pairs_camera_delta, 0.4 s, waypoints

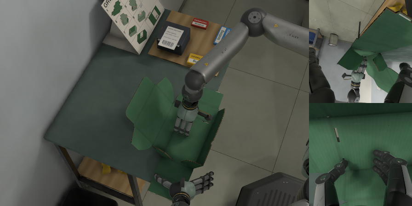R 128 81 1745, -3 52 85, -40 77 -49, 62, tips 0 -41 145, 23 39 147, 0 39 146, -23 39 147. L 108 271 1600, 11 -36 93, -99 -5 10, 126, tips 0 101 127, 23 -102 129, 0 -101 130, -23 -101 129. Base. Camera 2371, -5 -51 -86

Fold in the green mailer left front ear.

R: position x=+2 y=+7 z=+13 rotation rx=+2.3 ry=+0.0 rz=+0.2 grip=+3 thumb thumb_x=+0 thumb_y=-3 thumb_z=+0 index index_x=+0 index_y=+15 index_z=+3 middle middle_x=+0 middle_y=+0 middle_z=+0 ring ring_x=+0 ring_y=+0 ring_z=+0 | L: position x=+5 y=-13 z=+19 rotation rx=+0.0 ry=+0.1 rz=-0.1 thumb thumb_x=+0 thumb_y=+2 thumb_z=-2 index index_x=+0 index_y=-1 index_z=+0 middle middle_x=+0 middle_y=-1 middle_z=+0 ring ring_x=+0 ring_y=-1 ring_z=-1 | base forward=+0 left=+0 turn_left=+0.0
